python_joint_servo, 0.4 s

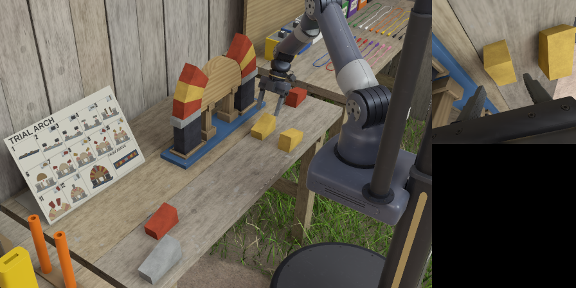R joints 31 61 76 25 59 -137, 497 -172 98, 0 42 -91, -100 0 0, 69. Torso joints 528. Base. Camera -348 1350 1197, 47 -66 -59, -81 -59 1
arm.servo_j([0.546, 1.064, 1.324, 0.432, 1.038, -2.392])
arm.gripper.move(0.069)
torso.move(0.528)
base.move(0.000, 0.000, 0.000)

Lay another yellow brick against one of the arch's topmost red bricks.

arm.servo_j([0.539, 1.085, 1.326, 0.440, 1.012, -2.397])
